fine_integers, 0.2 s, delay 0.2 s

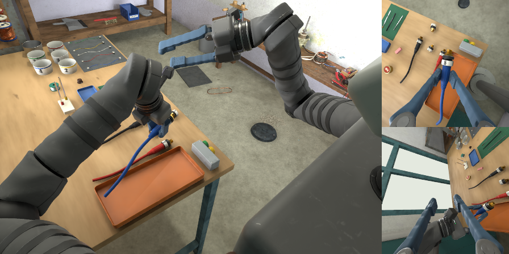R 518 -82 405, 70 60 -39, 1 -55 -83, 46. L 504 -29 199, 24 -31 -92, -95 -25 -16, 20. Camera 62 264 711, 52 -50 -69, -64 -76 6
51750,-8220,40535,-20225,4408,-8363,4611,50370,-2902,19861,23383,-18593,5939,1986

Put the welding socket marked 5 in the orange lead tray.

51762,-8226,40532,-20219,4400,-8356,4611,48137,-5504,9254,22639,-19873,2613,0
